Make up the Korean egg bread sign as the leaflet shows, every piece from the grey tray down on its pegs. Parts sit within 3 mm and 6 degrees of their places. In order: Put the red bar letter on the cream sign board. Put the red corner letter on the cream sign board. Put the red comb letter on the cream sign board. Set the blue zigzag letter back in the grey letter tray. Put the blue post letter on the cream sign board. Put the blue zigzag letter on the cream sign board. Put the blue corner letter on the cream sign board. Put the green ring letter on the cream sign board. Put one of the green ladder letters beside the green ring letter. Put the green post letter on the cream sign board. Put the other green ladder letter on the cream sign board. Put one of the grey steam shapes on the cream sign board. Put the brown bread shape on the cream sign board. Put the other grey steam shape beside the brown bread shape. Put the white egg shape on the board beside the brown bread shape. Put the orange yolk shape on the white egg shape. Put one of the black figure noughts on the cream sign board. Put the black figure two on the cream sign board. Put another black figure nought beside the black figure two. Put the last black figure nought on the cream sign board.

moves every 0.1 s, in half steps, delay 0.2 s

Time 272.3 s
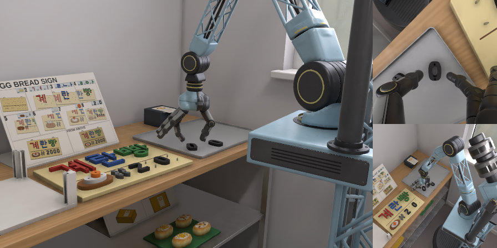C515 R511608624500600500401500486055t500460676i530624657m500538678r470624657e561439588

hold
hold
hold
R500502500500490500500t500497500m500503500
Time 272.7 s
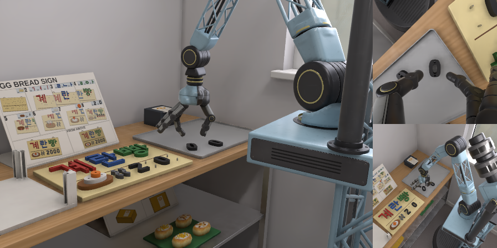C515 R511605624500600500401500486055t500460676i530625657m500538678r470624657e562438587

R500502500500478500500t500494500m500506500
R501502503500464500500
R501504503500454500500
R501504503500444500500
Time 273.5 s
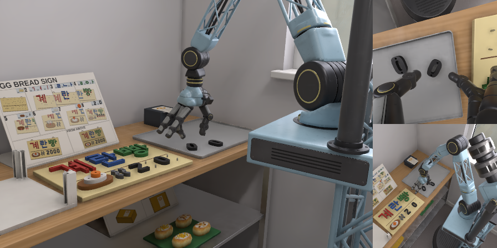C515 R511606624500600500424500435066t500455676i530625657m500544678r470625657e566440593

R501506503500430500500
R501506503500432500500
R499506502500432500500
R499506502500436500500
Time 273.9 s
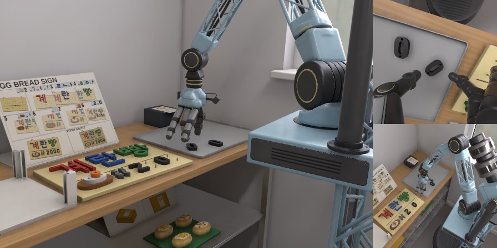C515 R511608625500600500464500407066t500454676i530625657m500544678r470625657e571443599

R499506502500440500500
R499504502500450500500
R499504502500460500500
R499506502500472500500
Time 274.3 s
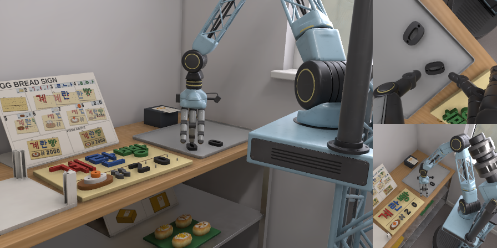C515 R511609625500600500510500400066t500454676i530625657m500544678r470625657e574445604

R500508500500480500500
R500506500
hold
hold
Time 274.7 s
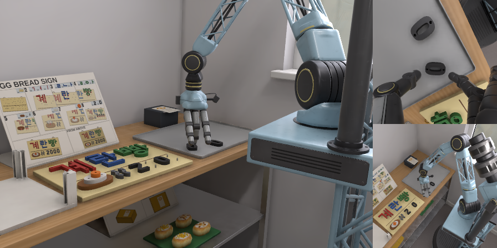C515 R510610625500600500522500402066t500454676i530625657m500544678r470625657e575447606

R501510498
R504522498497502501500
R502532497
R500532500
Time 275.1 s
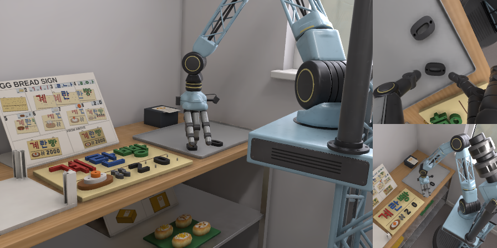C515 R511612625500600499521499402066t500454676i530625657m500544678r470625657e575448607

R498526499
R500518500
R502508501
hold
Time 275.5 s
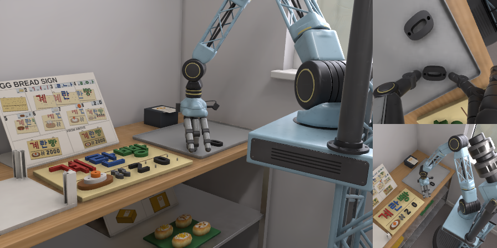C515 R511617625500600499520499402066t500455676i530625657m500544678r470625657e572451610

hold
Rt500503500m500497500
Rt500505500m500495500
hold
Rt500505500m500495500
Rt500505500m500495500
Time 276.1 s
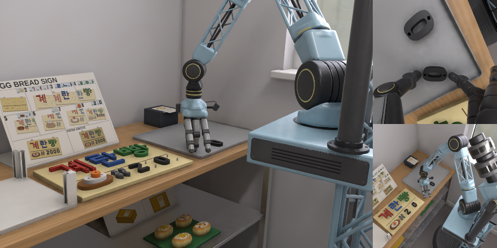C515 R511617625500600499521499402062t500456676i530625657m500542678r470625657e572451610

Rt500505500
Rt500502500i500499501m500497500r500499501
Rt500503499i500494505m500495499r500494505
Ri500493506r500493506
Rt500504499i500492506r500492506
R501494498t500504500i500492506r500492506
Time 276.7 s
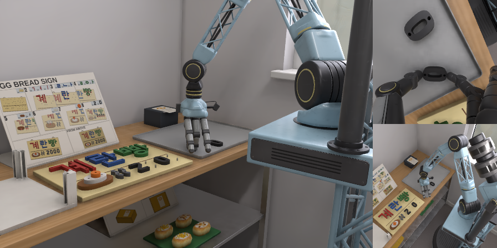C515 R511617625500600499520499402057t500458676i530622660m500539678r470622660e572451609

R501474498i500492506r500493505
R494452488500496500500i500493505r500493505
R482434470500492500500
R465440439500482500500
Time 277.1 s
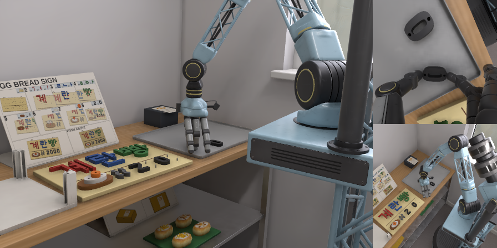C515 R511614625500600499521499402056t500459676i530612667m500538677r470613666e574448607

R445456411500474500500
R434478388500468500500
R430492380498466499500
R430498380500464500500
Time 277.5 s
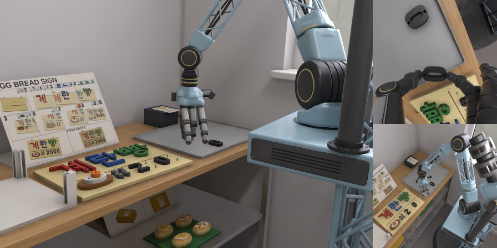C515 R503603612500600500534500406056t500459676i530609669m500538677r470609669e571442599

R430500380500464500500
R430502383499466502500
R436504389499470502500
R444510405499472502500
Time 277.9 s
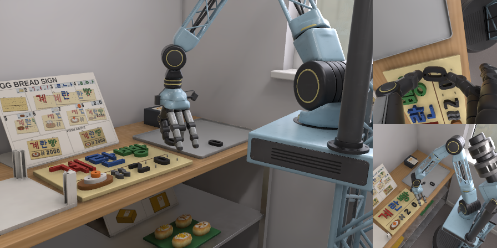C515 R489603588500600500556500417056t500459676i530609669m500538677r470609669e558443593

R454518422500476500500
R467524446500484500500
R482530470499492502500e465524508
R494524488e482518512
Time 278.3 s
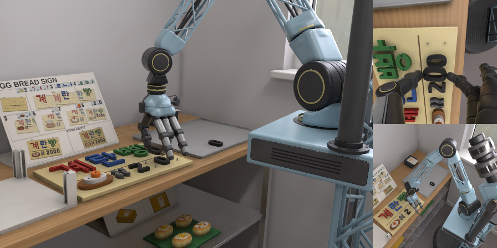C515 R478606570500600500570500429056t500459676i530609669m500538677r470609669e547447590

R499514497e492510509
Re499502502
hold
hold
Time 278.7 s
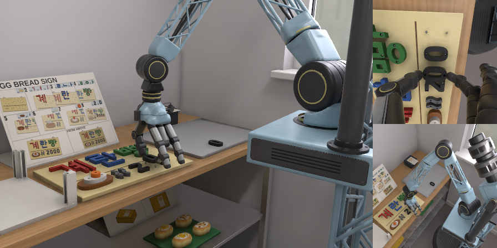C515 R476610567499600500572500430056t500459676i530609669m500538677r470609669e544449592

hold
hold
R500504500501498498500
R500508500
R498512499
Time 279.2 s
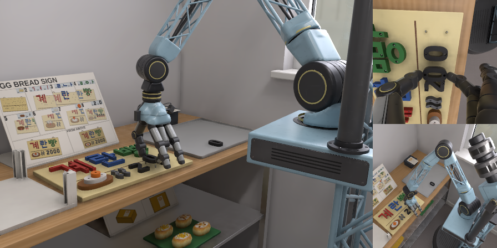C515 R477610567499600500572500430056t500459676i530609669m500538677r470609669e544449592

R500512500501500498500
R502512501
R502510501
R500510500
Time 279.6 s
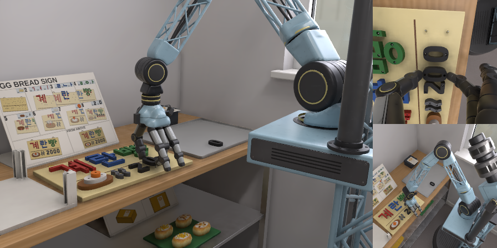C515 R476613567501600501572500431056t500459676i530609669m500538677r470609669e542451592

R500510500
hold
hold
hold
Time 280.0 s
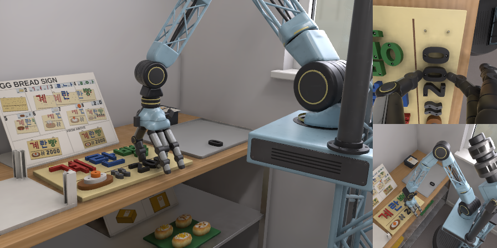C515 R476614567501600501572500431056t500459676i530609669m500538677r470609669e540452592

hold
Rt500502500m500498500
R500498500t500499500m500499500
Rm500501500
Rt500499500
Rt500499500m500501500
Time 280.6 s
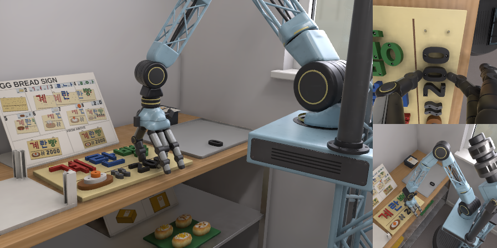C515 R476614567501600501572500431058t500458676i530609669m500539678r470609669e540452592

R500496500t500498500m500502500
R500480500t500496500m500503500
R505464503i500504498m500503500r500504498
R520454524i500509493r500509493
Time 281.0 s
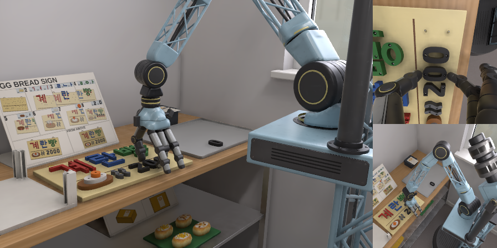C515 R476612567501600501572500431061t500456676i530609669m500541678r470609669e541451592

R539454549i500511491m500502500r500511491
R561466577i500510492r500505496
R576482594498502499500i500508494r500505496
R583496601
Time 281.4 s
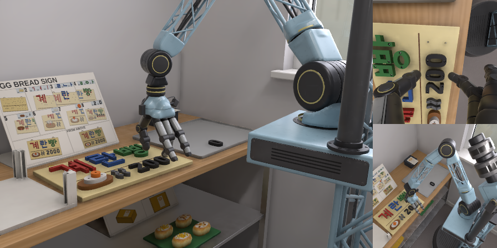C515 R483604575500600501572500431066t500454676i530620661m500543678r470615665e554445593

R583500604i500501499r500505496
R585500603500502500500r500505496
R585500603r500505496
R583500604500502500500i500503497r500505495
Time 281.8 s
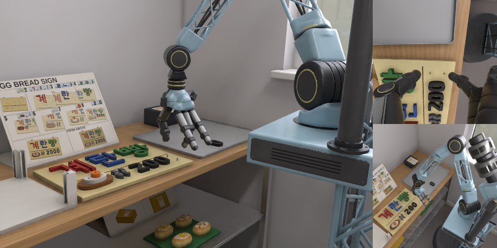C515 R500603596500600500572500430066t500454676i530623659m500544678r470620662e571443599

R583500604500502500500
R583500604r500504496
R583500601r500503497
R577504595501502498500r500503497
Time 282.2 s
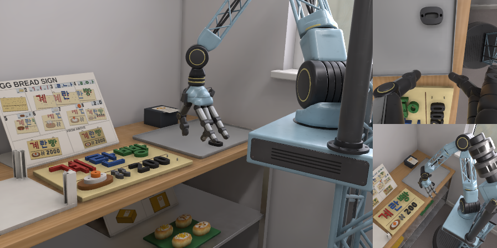C515 R517603617500600499571500429066t500454676i530622659m500544678r470620661e587443604

R570510585
R557516572r500503497
R546522556r500503497
R528528534502502501500r500506495
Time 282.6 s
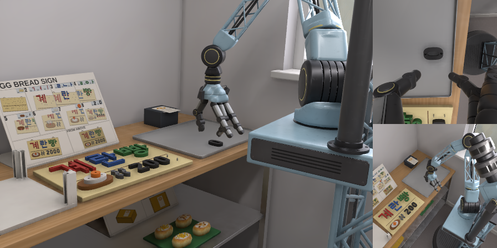C515 R531605634500600499570499429066t500454676i530622659m500544678r470619662e599446608

R513528516
R502518504r500508493
R500506500501500498500r500503497
R500500500
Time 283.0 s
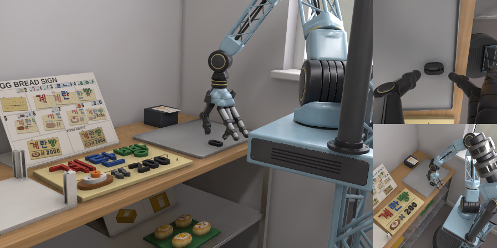C515 R535610639499600499570500428066t500454676i530622659m500544678r470624658e600449612

hold
hold
R498510499
R497520501
R497530501
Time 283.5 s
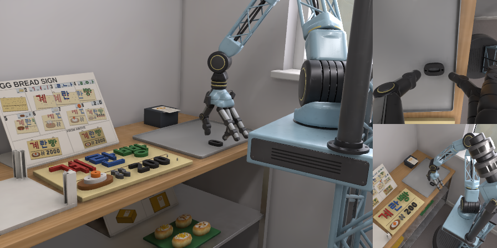C515 R535610639500600500570500428066t500454676i530622659m500544678r470624657e599449612

R497530501
R500524500
R500518500
hold
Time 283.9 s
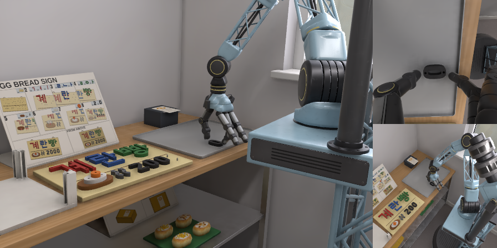C515 R534616639500600500570500428066t500454676i530622659m500544678r470624657e597452616

hold
Rt500502500i500502498m500499501
Rt500505500m500496501
hold
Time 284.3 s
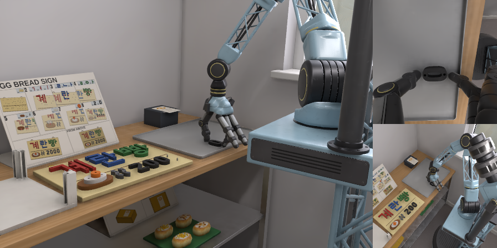C515 R534617639500600500570500428066t500454676i530622659m500544677r470624657e596453616

Rt500505500i500503497m500495500
R500504500500500500500t500505500
Rt500505500m500495500
Rm500495500
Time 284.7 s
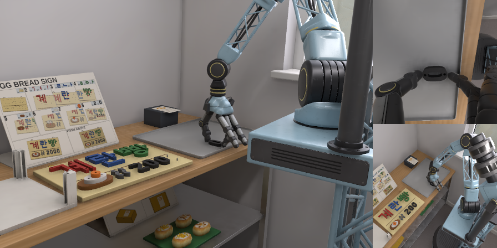C515 R534617639500600500570500428059t500458676i530621660m500541678r470624657e596453616

Rt500501500m500498500
Rt500503499i500501499m500495499r500495504
Ri500498501r500493506
Rt500504499i500497502m500494499r500492506
Ri500498502m500495500r500492506
R500500500r500492506
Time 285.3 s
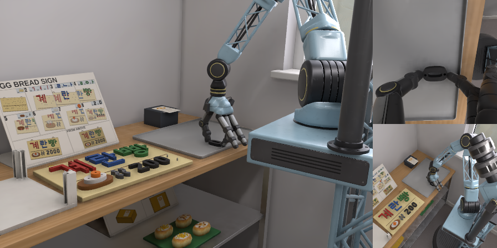C515 R534617639500600500570500428057t500459676i530617664m500539677r470620661e596453616

R500484500
R498464496i500502499r500495504
R487440481
R471434458500502500500
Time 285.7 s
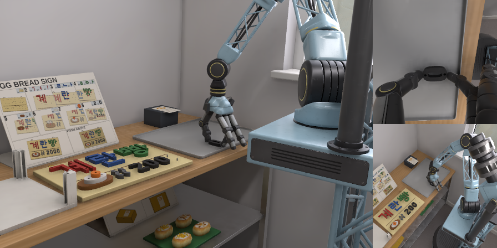C515 R534615639500600500570500428056t500460675i530615666m500539678r470611667e597451614

R444446430i500499500r500499500
R427468405500502500500i500498502r500500499
R417488391500502500500i500496502r500500499
R417496389500504500500i500496503r500499500
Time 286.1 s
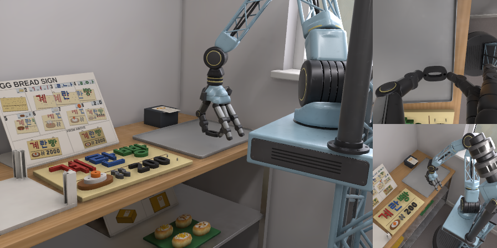C515 R527604629500600500569500428056t500460675i530614666m500539678r470608669e593443605

R417500389
R417500391499502502500i500497502r500500501e428500481
R421504396499502502500i500499501e431504484
R428506404e431506484
